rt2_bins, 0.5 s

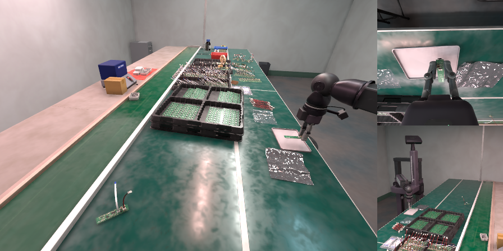R 530 405 44, 0 1 -100, -100 -4 0, 14. Camera -89 738 420, 84 13 -52, 17 -99 2

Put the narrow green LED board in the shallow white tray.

0 128 128 109 128 128 128 254
